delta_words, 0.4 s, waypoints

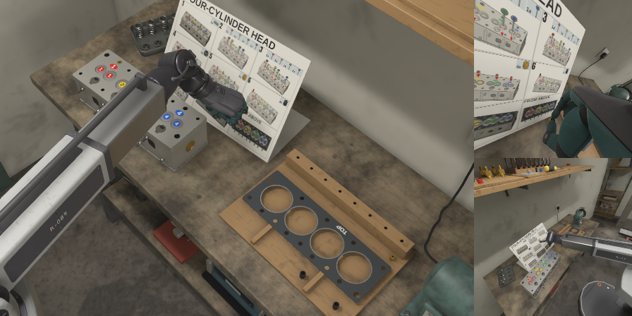R -22 1160 953, 1 100 0, 100 -1 -6, 0, tips 18 36 105, 20 56 104, 6 33 76, -8 29 69, -17 31 61. Base. Camera 1274, 0 81 58, 100 0 0

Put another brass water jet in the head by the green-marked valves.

R left 127 up 15 away 71 ccw 18t500503498i501496498m500500501r500500499l501500501
